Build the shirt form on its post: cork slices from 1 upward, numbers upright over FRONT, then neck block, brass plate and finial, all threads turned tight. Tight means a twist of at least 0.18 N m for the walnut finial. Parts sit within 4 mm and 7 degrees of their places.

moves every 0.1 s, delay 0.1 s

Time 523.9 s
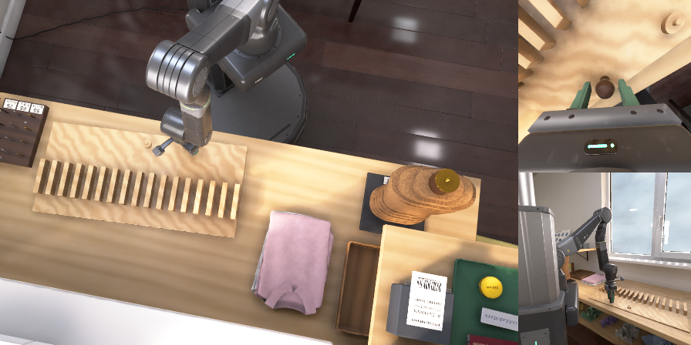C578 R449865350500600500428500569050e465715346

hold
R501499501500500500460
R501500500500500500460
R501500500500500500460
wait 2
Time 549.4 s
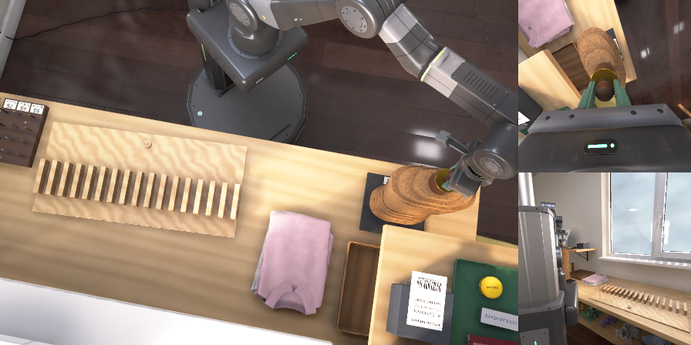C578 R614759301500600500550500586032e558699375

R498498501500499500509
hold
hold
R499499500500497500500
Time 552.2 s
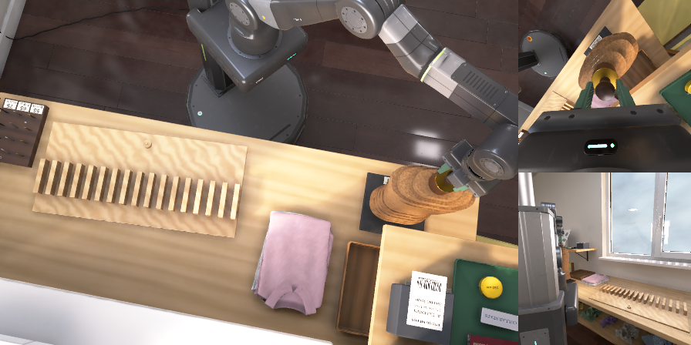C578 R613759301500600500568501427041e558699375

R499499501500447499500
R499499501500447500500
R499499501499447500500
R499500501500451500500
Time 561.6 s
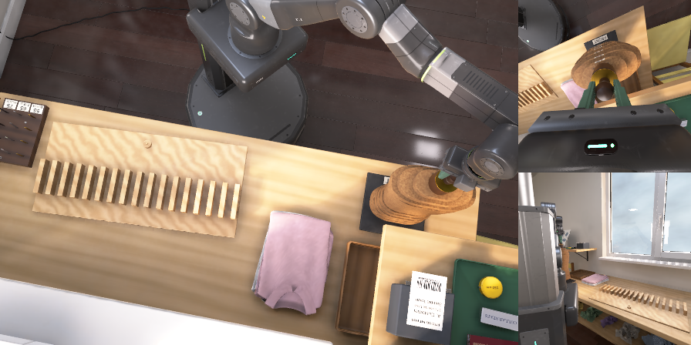C578 R614759301500600500584500446032e558699375

R498499500500554500500
R498499500500554500500
R498499501500553500500
R498499501500553500500
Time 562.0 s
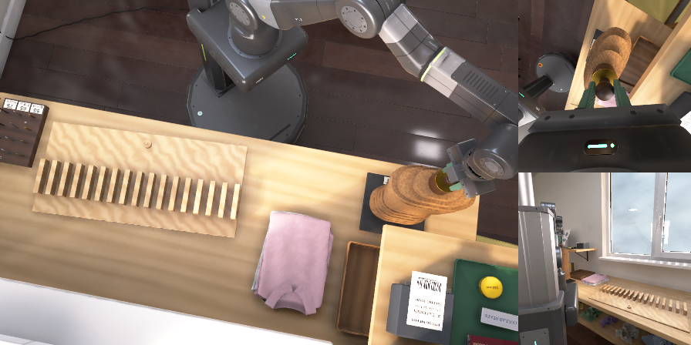C578 R614759301501600500510500401032e558699375

R497499501501554500500
R497499501501554500500
R497499501501554500500
R498499501501554500500
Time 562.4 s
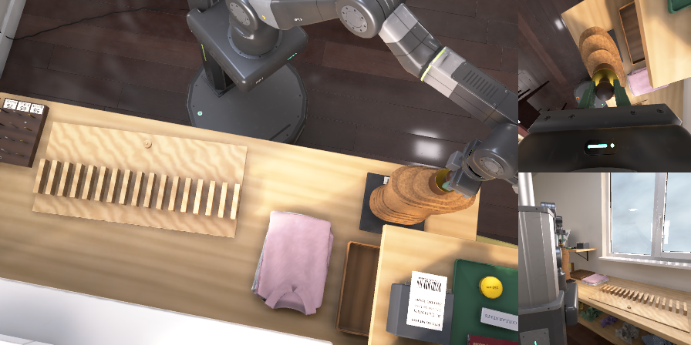C578 R614759301500600500444500417032e558699375

R498499501501553500500
R498499501501553500500
R498499501501554500500
R498499501500554500500
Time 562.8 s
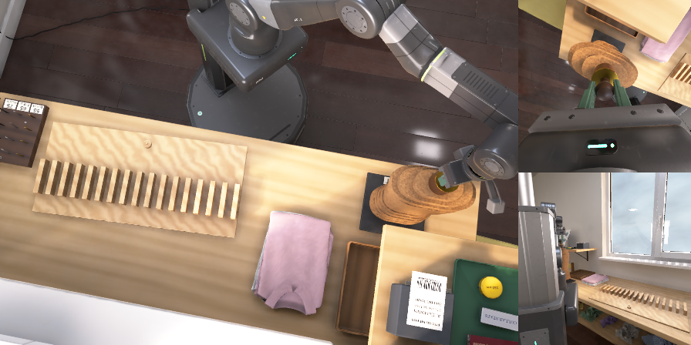C578 R614759301500600500402500482032e558699375

R498499501500553500500
R498499501500553500500
R498499501500554500500
R498498501500554500500
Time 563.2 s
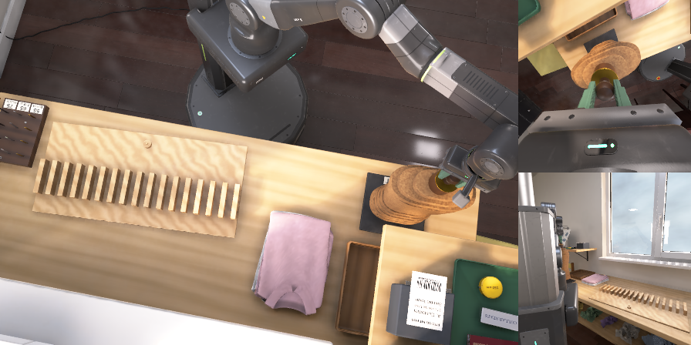C578 R614759301500600500418500558032e558699375

R498498501500553500500
R498498501500553500500
R498498501500554500500
R498498501500554500500
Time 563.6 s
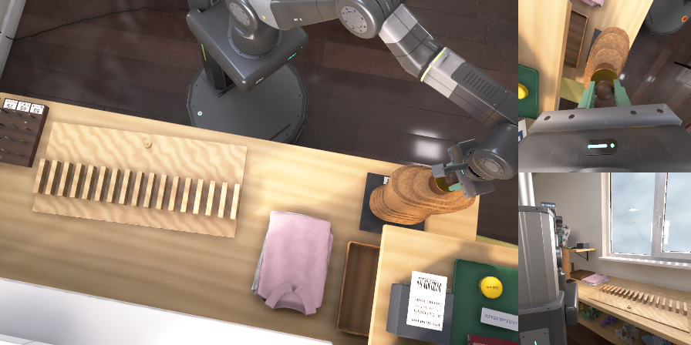C578 R614759301500600500484500599032e558699375

R499498501500551500500
R499499500500533500500
R499499500
R499499500
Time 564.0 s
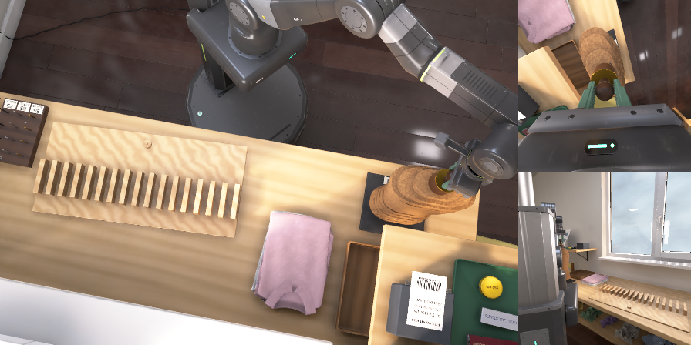C578 R613759301500600500548500588032e558699375

hold
R499499500500501500518
hold
hold
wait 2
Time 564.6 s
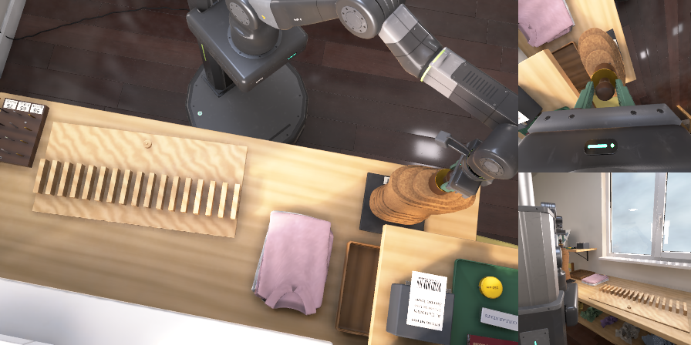C578 R613759301500600500549500587050e558699375

hold
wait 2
R499493501
R499486501
R499480502500497500500
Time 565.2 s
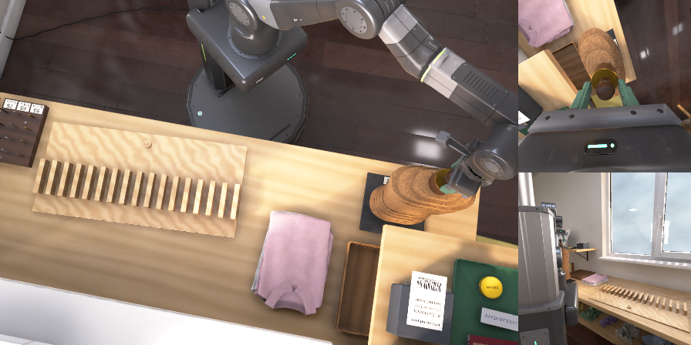C578 R613757301500600500550500587050e558699375

R500477504500494500500
R501482511500489500500
R503489521500484500500
R506493534500481500500
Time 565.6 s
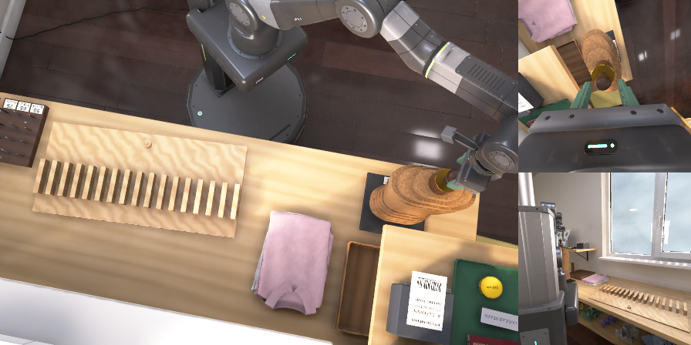C578 R614750303500600500542500591050e558699376

R508496544500482500500
R509497551500484500500
R510498552500486500500
R509499547500488499500
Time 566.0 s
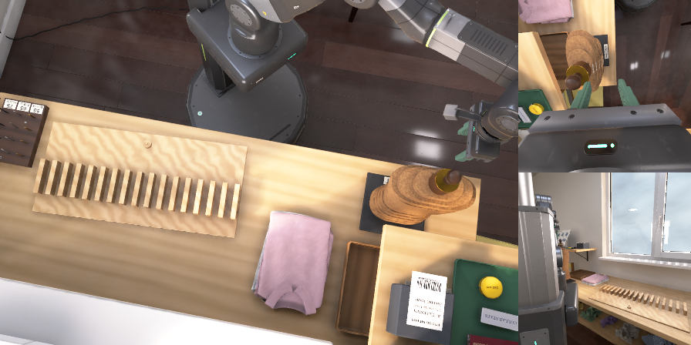C578 R618748323500600500514500599050e553688391

R507500539500491499500
R504500529501494500500
R503500521501496500500
R501500511500498500500
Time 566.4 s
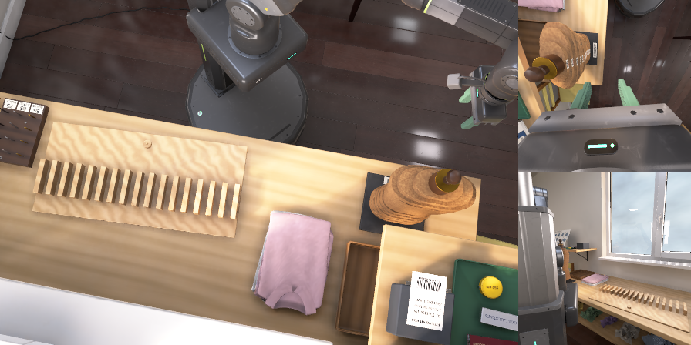C578 R621748337500600500502500600050e551684398

hold
hold
hold
hold
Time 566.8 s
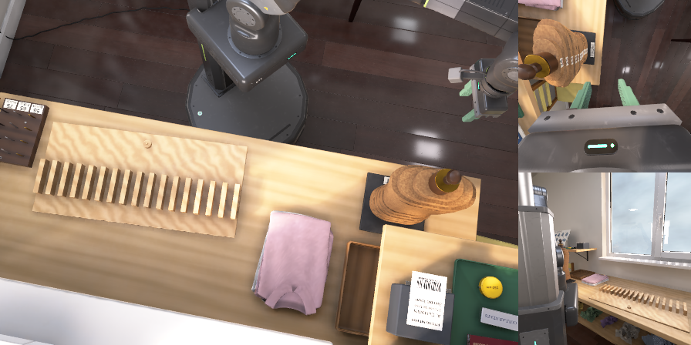C578 R621748340500600500500500600050e550684399

hold
hold
hold
hold
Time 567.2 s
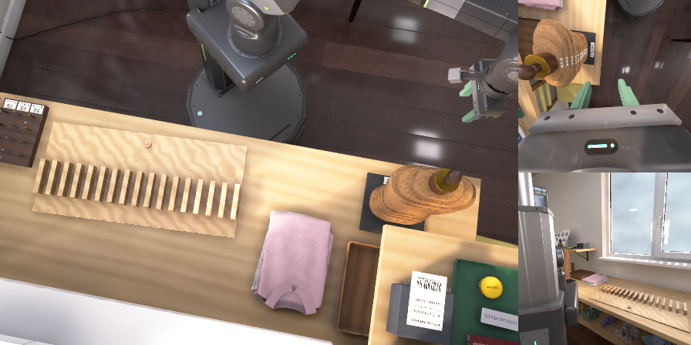C578 R621748340500600500500500600050e550684399

hold
hold
hold
hold
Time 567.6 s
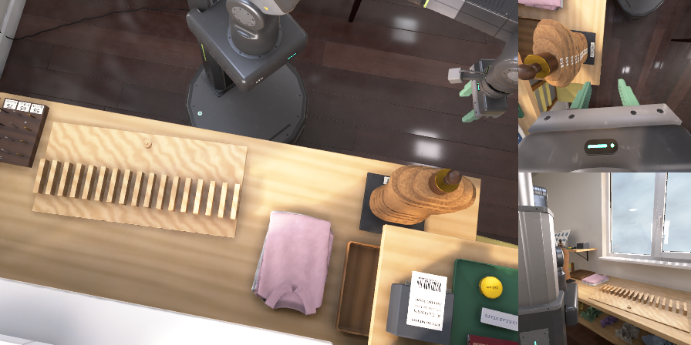C578 R621748340500600500500500600050e550684399

done
